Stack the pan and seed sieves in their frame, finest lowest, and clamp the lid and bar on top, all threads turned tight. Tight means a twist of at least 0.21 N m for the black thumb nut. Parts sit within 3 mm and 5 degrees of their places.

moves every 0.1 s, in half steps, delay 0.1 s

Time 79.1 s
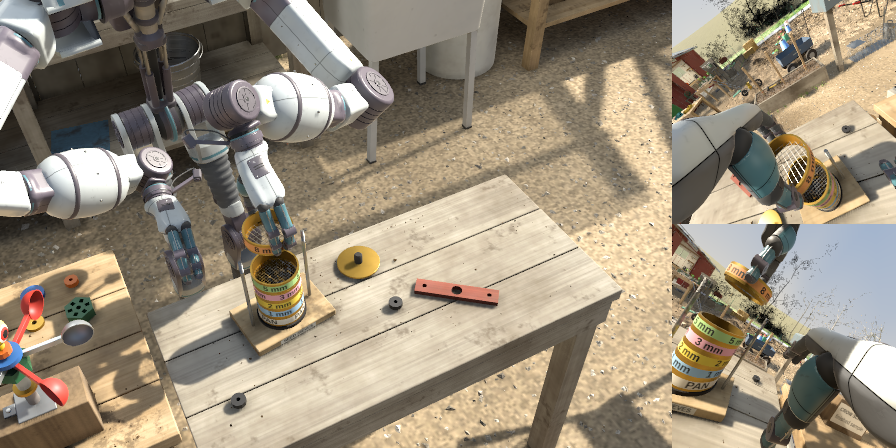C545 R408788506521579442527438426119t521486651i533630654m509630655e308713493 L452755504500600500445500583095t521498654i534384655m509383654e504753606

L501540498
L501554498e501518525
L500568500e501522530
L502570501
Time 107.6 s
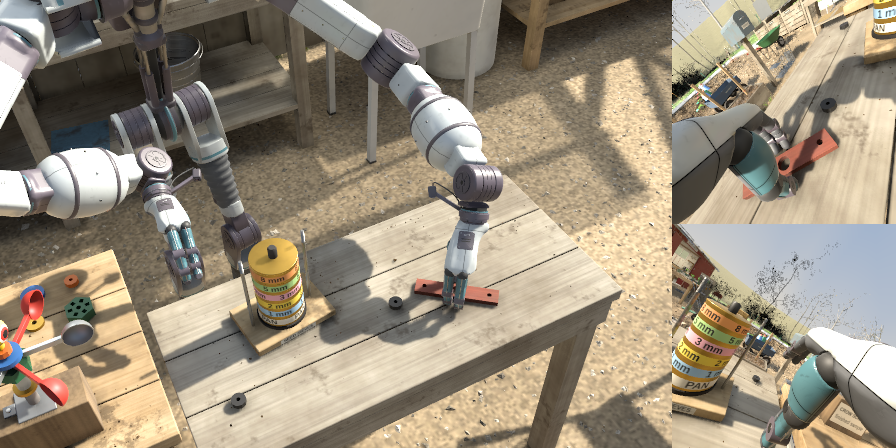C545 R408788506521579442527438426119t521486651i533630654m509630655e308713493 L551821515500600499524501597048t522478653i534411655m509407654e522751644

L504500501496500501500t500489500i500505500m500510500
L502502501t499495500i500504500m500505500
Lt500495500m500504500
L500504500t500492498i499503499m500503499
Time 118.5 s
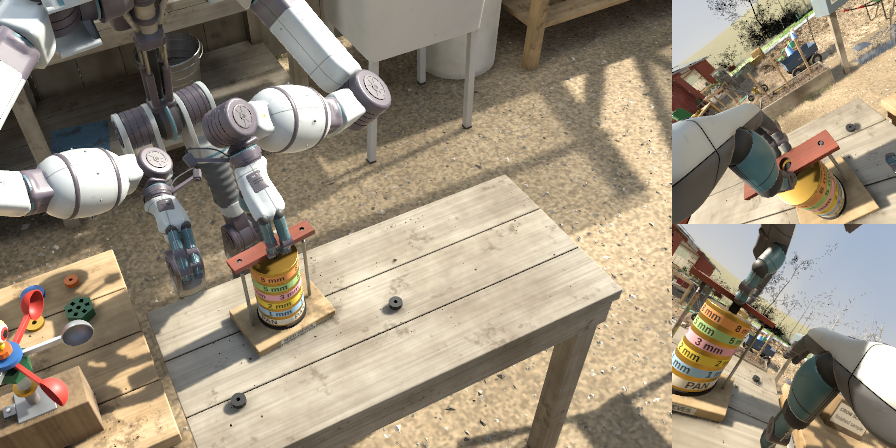C545 R408788506521579442527438426119t521486651i533630654m509630655e308713493 L453765504506600495444508583033t522470653i534417655m509416655e503758611

L500502500t501487498i499506499m499506498e506496502
L500510500t501486497i499506498
L500516500i499507498m499507497
L500524500t501488498m500507498
L500524500
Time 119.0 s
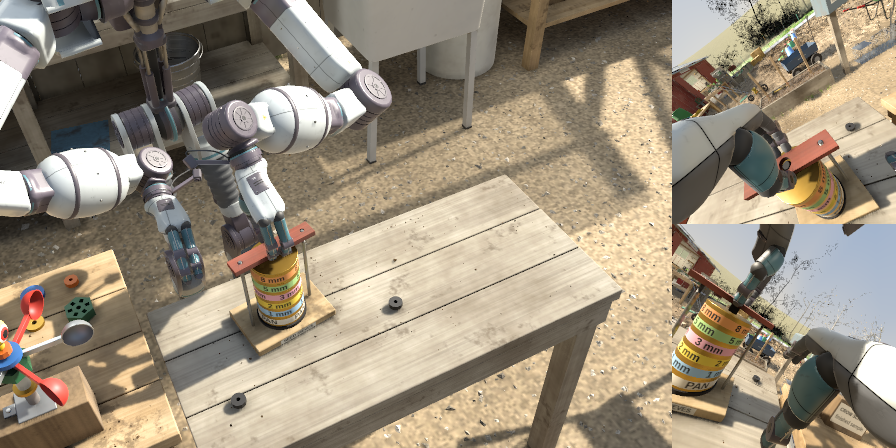C545 R408788506521579442527438426119t521486651i533630654m509630655e308713493 L453767503506600495444508583033t522470653i533417655m508417654e503758612

L500522500t501487497
L502516501
Lt501488498i500505499m500505498
Lm500506498
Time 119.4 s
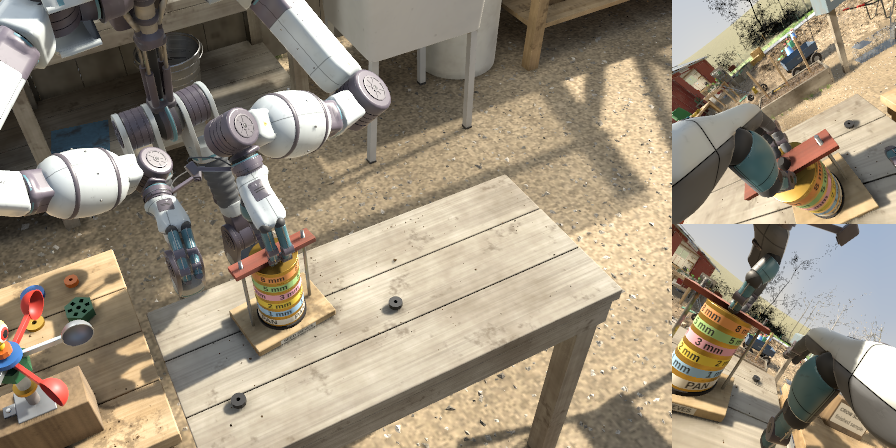C545 R408788506521579442527438426119t521486651i533630654m509630655e308713493 L453770504506600495444508583033t522470653i533417654m509417655e502759613

Lt501487497i500507498
hold
Lt500488498i499506499
Lt500487498i499507499m499507498
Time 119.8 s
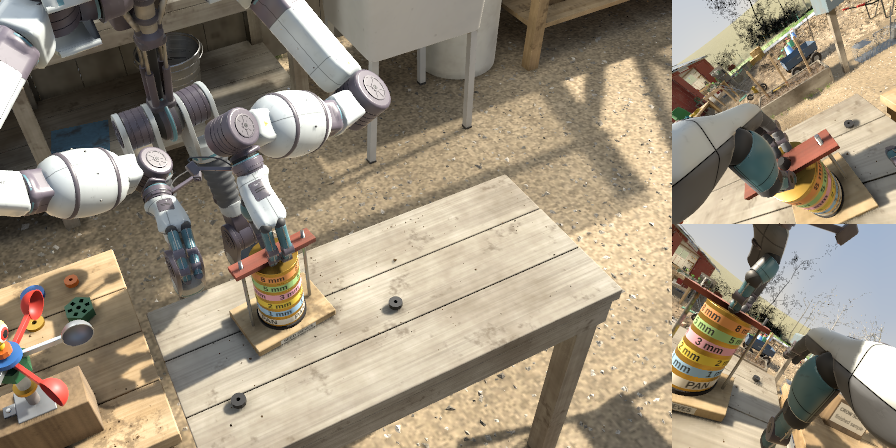C545 R408788506521579442527438426119t521486651i533630654m509630655e308713493 L453770504506600495444507583033t522470653i534417654m509416655e502759613

Lt501484497i499508498m499509497
Lt501485497m499508497
Lt501488498i499506499m500506498
Lt501490498i499505499m500505498
Lt501491498
Li499505499m500504499
Lt500492498i499504499
Lt500491498
Lt501489498i500505499m500505499
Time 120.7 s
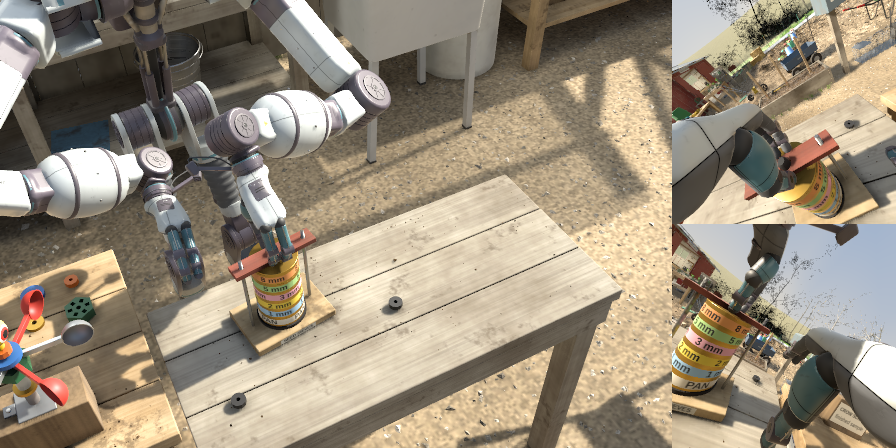C545 R408788506521579442527438426119t521486651i533630654m509630655e308713493 L453770504506600495444508583032t522470653i534417655m509418654e502759613

Lt501486497i499507498m500506498
Lt501485497i499508498m500507498
Lt501487497i499507498m499506498
Lt501492499i500504499m500503499
Lt500493499i500503499
hold
hold
hold
hold
Lt501493499
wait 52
L498504499m499503499
L498502499t501497500i500502500m500501500
Lt500501500i500499500m501500500
L500502500m500499500
L500500500t500501500i500499500m500499500
L500498500t500501500i500499500m500499500
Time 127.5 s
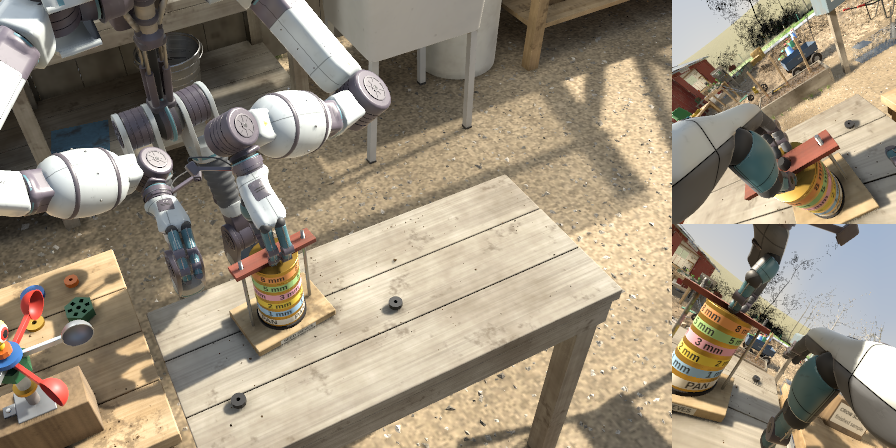C545 R408788506521579442527438426119t521486651i533630654m509630655e308713493 L453770504506600495444508583035t522471653i534416654m509416654e502759613

L500488500t500502500i500498500m500498500
R501500498t500508502i500498501m500498500 L500476500t500505500i500494500m500493500
R502500494502502501500t500511502i500495501m500495500e495506503 L500454500t500508500i500491500m500490500e506480481
R504498487504508499500t500514502i500492501m500492500e489512507 L505438504498500499500t500509500i500490500m500489500e511474478
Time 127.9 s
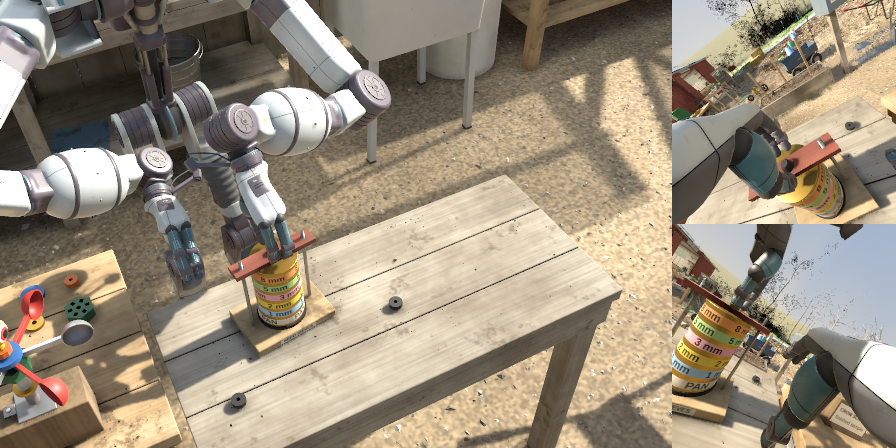C545 R408788506521579442527439426115t521492653i533627655m509628654e308713493 L453765504506600495444508583046t522476654i534410655m509410654e503757611

R508494473507514498500t500512500i500491500m500490500e487518509 L530438520493498496500t500506500e527476506
R512492462511520497500t500510500i500490500m500489500 L557454539488494490500i499496500e541482542
R517490453514528496500t500509500i500490500m500489500 L578478553485492487500e552490575
R519486445514532494500t500510500i500490500m500489500 L587494558483492486500e554492596
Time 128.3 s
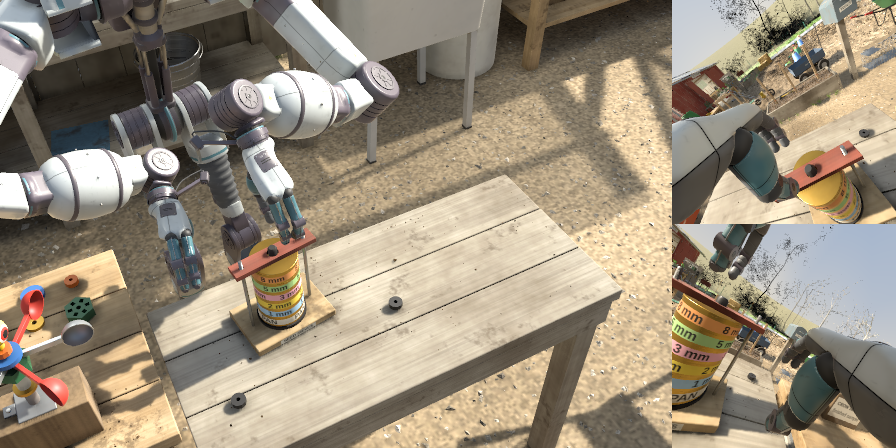C545 R410787498515583446514444418088t521506653i533614655m509615654e307715494 L463755510513598487442518580058t522482654i534403655m509403654e511753618

R518488441516534495500t500511500i500490500m500489500 L591512559483492486500e552496610
R517486438516534495500t500510500i500490500m500489500 L590518555481492486500e546496617
R517486438516532495500t500509500i500490500m500489500 L585534551482492484500e536500620
R517486438516532495500t500507500i500489500m500489500e526492491 L582548546480492483500e526500619
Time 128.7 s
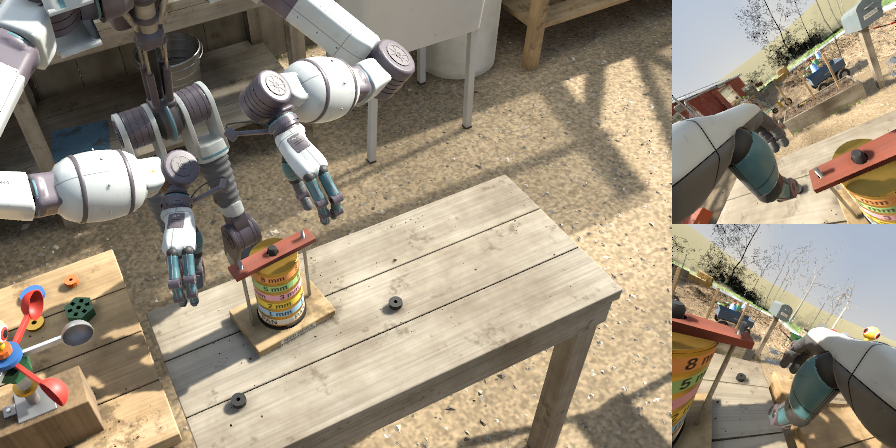C545 R413784486507589454492455411063t521518654i533601655m509601655e311715493 L482758521523594476440534573059t522482654i533403655m509403654e520753641

R517486438516534495500t500501500i500499500m500498500e530488490 L574564539480492483500e516504612
R519486439516534495500t501514498i500493499m500493499e530492490 L567576533482492484500e505508600
R519486439516532496500t500499500i500497500m500498500e529498494 L561586525482492484500e494514586
R517488438516532496500t500500499i500498500m500498500e529500494 L556588522481492486500e490514574
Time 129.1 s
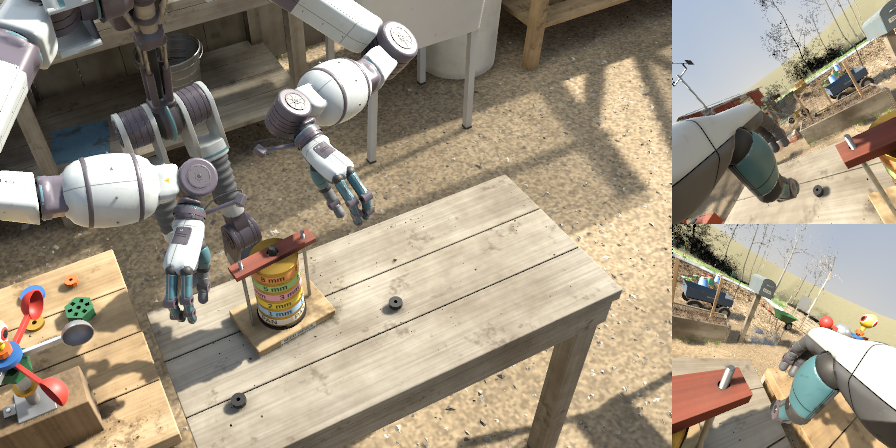C545 R416781474501593464469467411046t522527653i533594654m509593654e317713491 L497772527535587465441550564059t522482654i533403655m509402654e522754662

R517496438516534495500t500495500i500499500m500500501e533504495 L547584519483494486500e488514559
R521504439516534495500t500499500e537508497 L541570515487496488500
R525514445516532495500i500499500m500499500e544516499 L530550511490496491500
R529524448516532495500e548520500 L519532506
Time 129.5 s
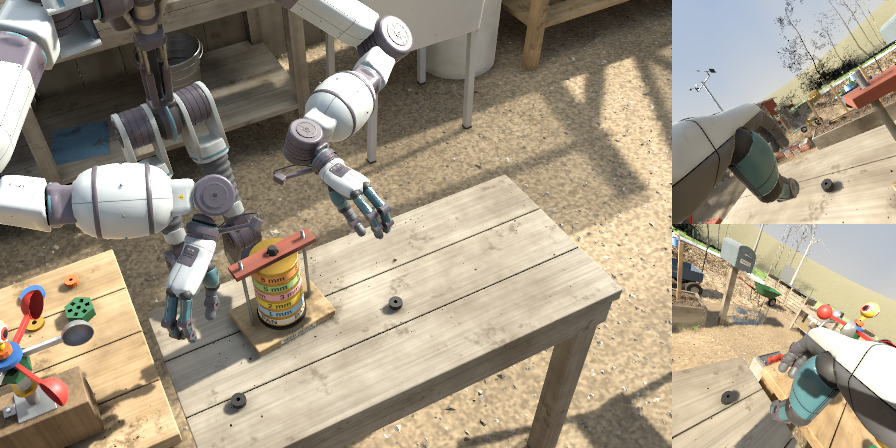C545 R420782462497597477447479418050t521523653i533593655m509594655e324715491 L506786530544580458443561556059t522482654i533403655m509402654e520756672

R530538451516532495500e556526503 L508516502496498499500
R534548452516532495500e561530506 L502504501
R537558455514532494500e568536510 L500500500500500500500
R538566457514532494500e571538514
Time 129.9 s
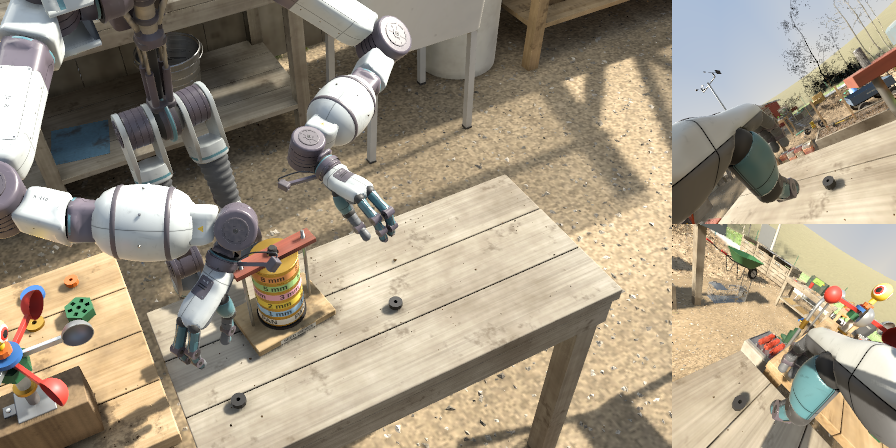C545 R427791453498599490428491431050t521523653i533593655m509593655e337721492 L507788530545579457443562554059t522482654i533403655m509402654e519757672

R536568465514530496500e571536515
R530558470512526495500e562530515
R523540480506518495500e545520512
R512526487503510499500
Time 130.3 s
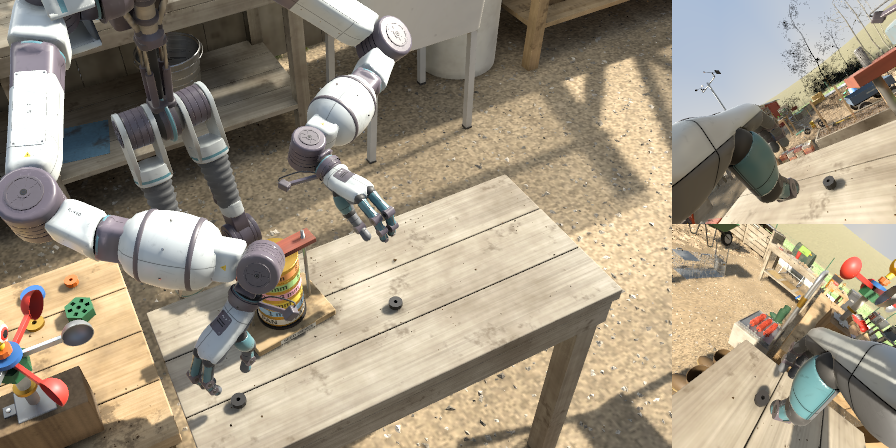C545 R434804447500600500416500445050t521523653i533593655m509593655e350727495 L507788530545579458443562555059t522482654i533403655m509402654e519757672

R506510494
hold
hold
hold
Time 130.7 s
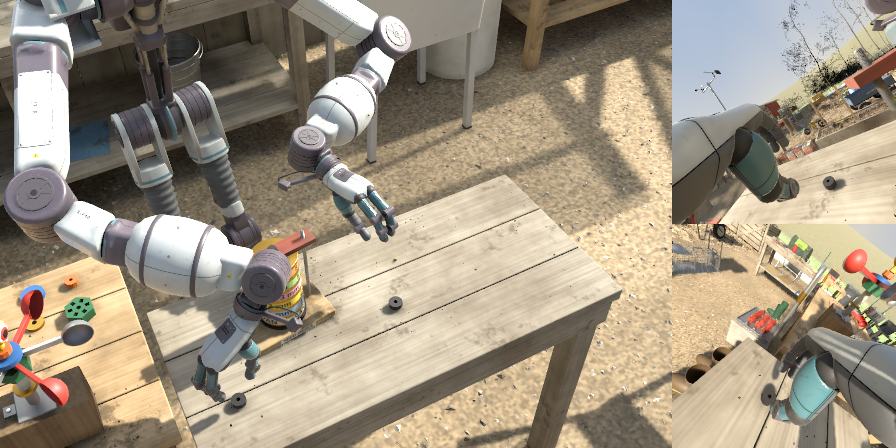C545 R435805446499600500415499447050t521523653i533593655m509593655e352728495 L507788530545579457443562555059t522482654i533403655m509402654e519757672

R500508500501500498500
R500520500
R499536502500500500500
R501550503t500501500i500498500m500498500
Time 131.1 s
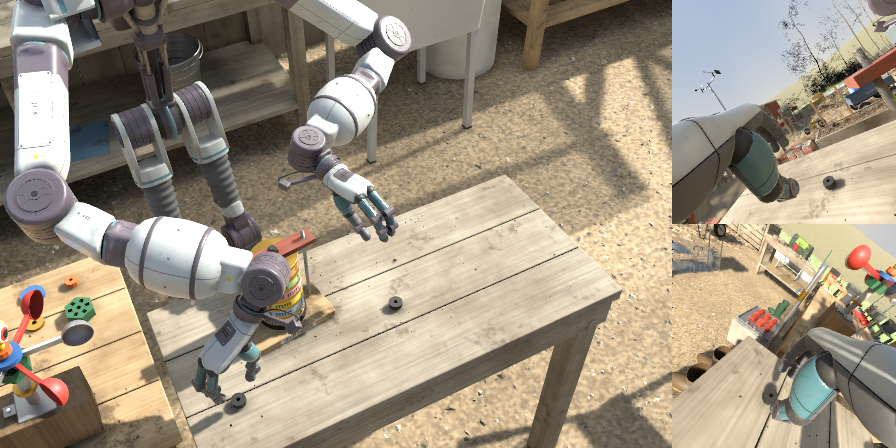C545 R435809446500600500415500447050t521523653i533593655m509593655e352730496 L507788530545579458443562555059t522482654i533403655m509402654e519757672

R499554502t500499500i500499500m500499500 L500500500
R500550500t501509499i500495499m500496499
R500540500t500501500i500498500m500499500e510512507
R499534502i500499500
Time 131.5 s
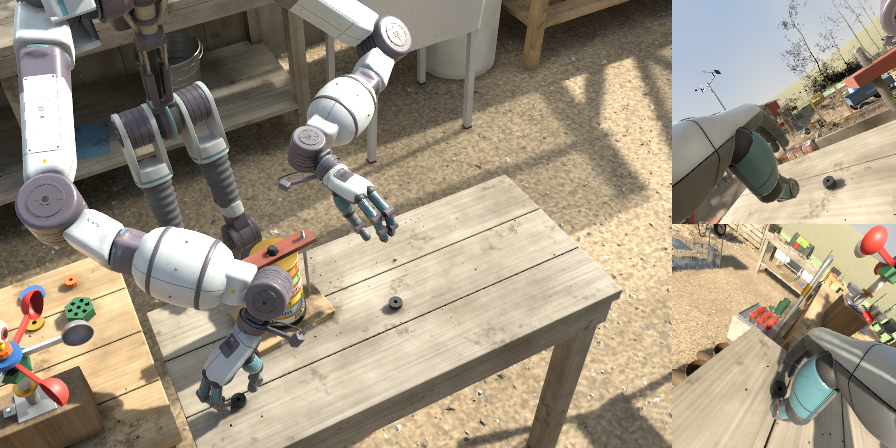C545 R435819446500600500415500447042t522527653i533589654m509590654e355734498 L507788530545579458443562555059t522482654i533403655m509402654e519757672

R500522500t500512498i500494499m500493498
R500516500t500500501i500499500m500499500
R500512500t500504500i500498500m500498500
Rt501509499i500495500m500497500
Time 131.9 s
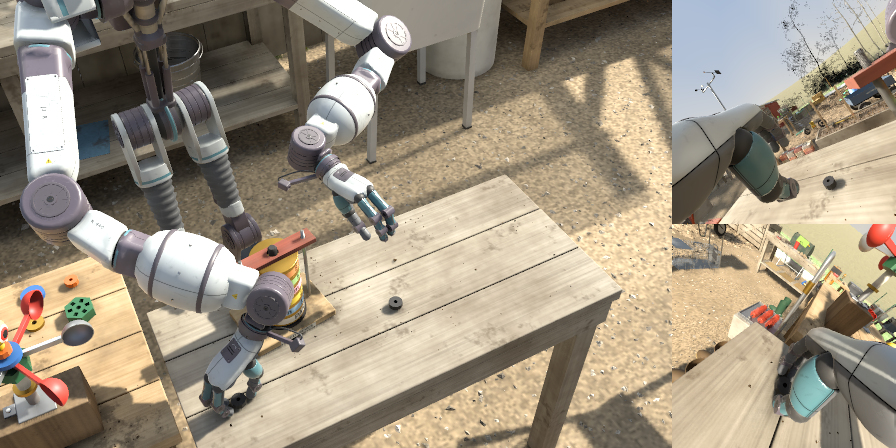C545 R435821446500600500415500447036t522531653i533587654m509588654e355735499 L507788530545579457443562554059t522482654i533403655m509402654e519757672

Ri500495499m500495499
Rt500506499i500497499m500498499
Rt500498500i500499500m500501500
R498508499t500504499i500494500m500495499
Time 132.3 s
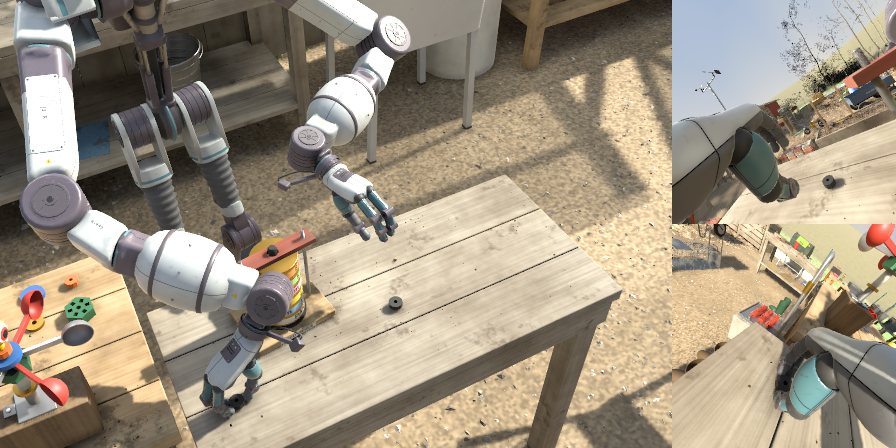C545 R435822446500600499415500447027t522538651i533585653m509585653e355735499 L507788530545579458443562555059t522482654i533403655m509402654e519757672

R496502499t501517495i499488498m500489497
R494500498t503530489i498482496m499484495
hold
Rt503530488i498483495m499485494
